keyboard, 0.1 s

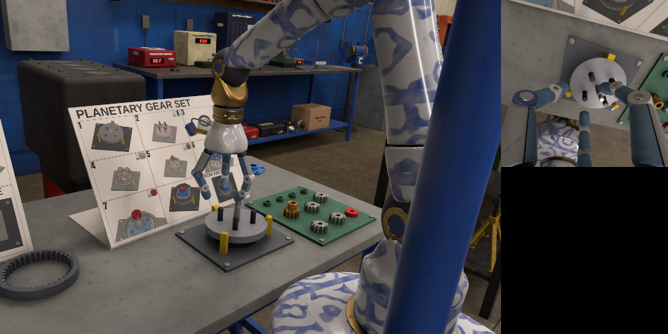R -33 328 776, -1 100 0, 87 1 49, 55, tips 0 -36 147, 30 17 147, -31 18 146. Base. Camera 444, 2 33 94, 100 -7 0

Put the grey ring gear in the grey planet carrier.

> a13 s20 z33 thumb 0 -5 0 index 5 2 0 middle -5 3 0
